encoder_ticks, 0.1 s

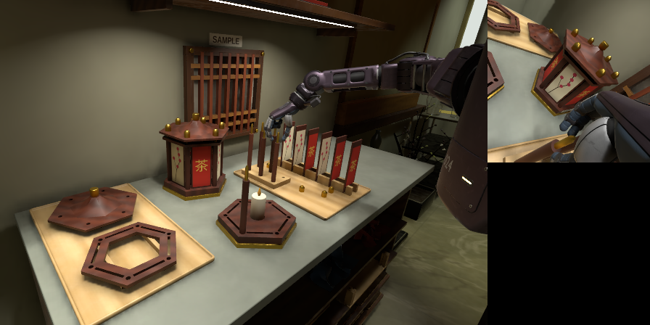R joints 110 92 -121 86 107 -45 -29, 429 -492 182, 0 0 -100, 97 25 0, 26, tips 12 20 104, 20 58 105, 5 59 105, -8 34 55, -18 32 50. Torso joints 769. Base. Camera 293 394 446, 25 -89 -37, -96 -29 6
3301,3096,671,3027,3268,1533,1716,26,12,20,104,20,58,105,5,59,105,-8,34,55,-18,32,50,769,0,0,2048

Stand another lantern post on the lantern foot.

3270,3085,648,3016,3299,1584,1689,17,12,24,104,20,53,105,5,53,105,-8,34,55,-18,33,50,769,0,0,2048
